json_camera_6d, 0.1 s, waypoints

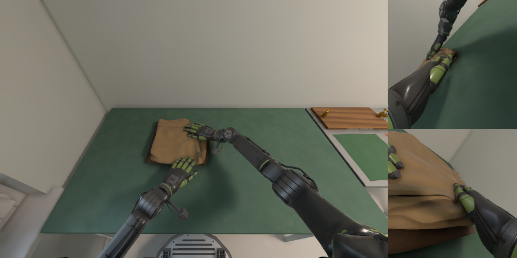R 25 67 819, -28 47 84, -77 -63 9, 27, tips 51 105 74, 27 142 98, 5 152 103, -17 144 99, -40 123 85. L -45 235 668, 15 41 90, -45 84 -31, 30, tips 56 -104 74, 27 -143 96, 5 -153 101, -18 -145 97, -40 -123 85. Base. Head 0 48. Camera 1408, 0 -67 -74
{"right": {"position": [0.025, 0.067, 0.819], "rotation": [-0.568, 0.619, -0.542, -0.773, -0.628, 0.093], "gripper": 0.027, "thumb": [0.051, 0.105, 0.074], "index": [0.027, 0.142, 0.098], "middle": [0.005, 0.152, 0.103], "ring": [-0.017, 0.144, 0.099], "little": [-0.040, 0.123, 0.085]}, "left": {"position": [-0.045, 0.235, 0.668], "rotation": [0.882, 0.357, -0.308, -0.448, 0.838, -0.312], "gripper": 0.030, "thumb": [0.056, -0.104, 0.074], "index": [0.027, -0.143, 0.096], "middle": [0.005, -0.153, 0.101], "ring": [-0.018, -0.145, 0.097], "little": [-0.040, -0.123, 0.085]}, "base": [0.000, 0.000, 0.000], "head": [-0.001, 0.839]}

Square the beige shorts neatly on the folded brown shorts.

{"right": {"position": [0.023, 0.047, 0.796], "rotation": [-0.563, 0.620, -0.547, -0.784, -0.611, 0.115], "gripper": 0.028, "thumb": [0.055, 0.104, 0.074], "index": [0.028, 0.141, 0.100], "middle": [0.005, 0.152, 0.103], "ring": [-0.018, 0.143, 0.099], "little": [-0.040, 0.122, 0.086]}, "left": {"position": [-0.045, 0.237, 0.669], "rotation": [0.877, 0.366, -0.311, -0.460, 0.827, -0.323], "gripper": 0.028, "thumb": [0.055, -0.104, 0.074], "index": [0.027, -0.143, 0.097], "middle": [0.006, -0.150, 0.105], "ring": [-0.017, -0.144, 0.099], "little": [-0.040, -0.122, 0.086]}, "base": [0.000, 0.000, 0.000], "head": [0.007, 0.837]}
